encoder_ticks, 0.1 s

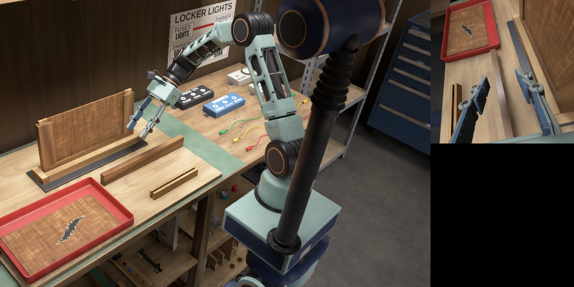R joints 17 39 7 94 45 64 53, 553 90 166, 1 70 -71, 100 -1 0, 54. Torso joints 410. Base. Camera -397 898 1026, 49 -64 -58, -73 -67 12
2237,2497,2126,3121,2557,2781,2653,54,410,0,0,2048

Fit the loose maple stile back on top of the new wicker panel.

2217,2499,2107,3165,2532,2711,2638,54,410,0,0,2048
